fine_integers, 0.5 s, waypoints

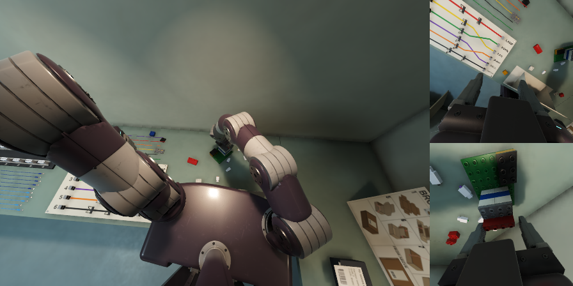R 499 45 92, 32 -22 -92, 56 83 0, 75. L 191 416 402, 0 0 -100, 49 -87 0, 78. Base. Head 12 60. Camera 7 16 929, 49 10 -87, 21 -98 0
49896,4459,9175,8156,26337,-1602,7458,19073,41574,40179,30347,8005,-64,7836,0,0,0,2084,10468

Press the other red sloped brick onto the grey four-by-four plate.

49847,4368,10602,8067,26440,-1537,7438,20123,40471,40089,30509,7343,-159,7836,-8,-8,-2,2087,10465
